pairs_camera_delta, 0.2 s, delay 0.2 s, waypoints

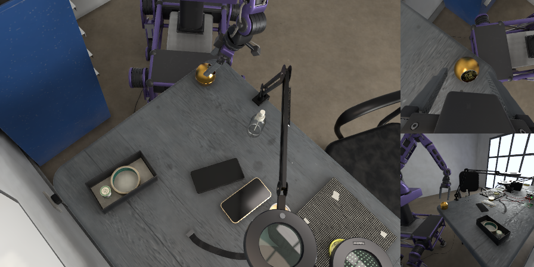R 35 -238 1180, -43 28 85, 27 -86 43, 80. Camera 1064, 6 -42 -90

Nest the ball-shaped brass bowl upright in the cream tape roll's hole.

position x=-13 y=+22 z=+52 rotation rx=+0.0 ry=+0.1 rz=-0.2 grip=+1
